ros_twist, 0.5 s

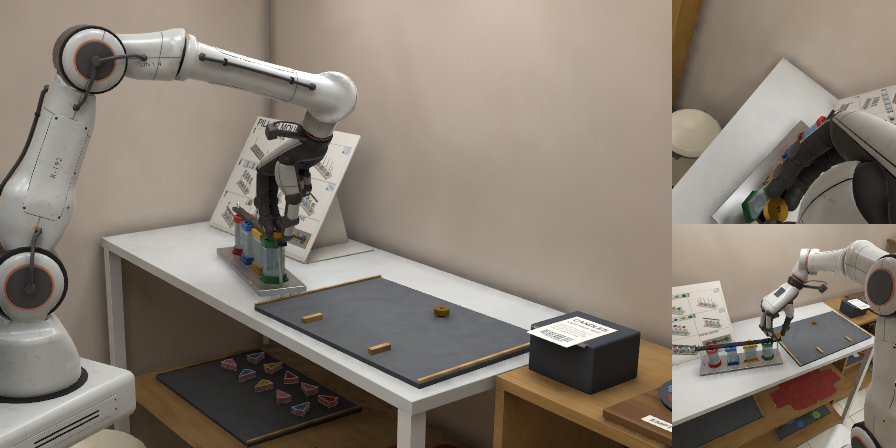R 521 -174 930, -1 0 -100, 41 91 0, 19, tips 21 45 176, 34 85 178, 8 85 178, -14 61 79, -32 60 72. Base. Camera -880 -1125 1350, 84 49 -24, 51 -86 0

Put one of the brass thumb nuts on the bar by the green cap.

twist: {linear: {x: -0.002, y: 0.002, z: 0.002}, angular: {x: -0.01, y: 0.00, z: -1.57}}
gripper: {position: 0.004}
thumb: {thumb_x: 0.000, thumb_y: 0.000, thumb_z: 0.000}
index: {index_x: 0.000, index_y: 0.000, index_z: 0.000}
middle: {middle_x: 0.000, middle_y: 0.000, middle_z: 0.000}
ring: {ring_x: 0.000, ring_y: 0.000, ring_z: 0.000}
little: {little_x: 0.000, little_y: 0.000, little_z: 0.000}
cmd_vel: {linear: {x: 0.000, y: 0.000}, angular: {z: 0.000}}
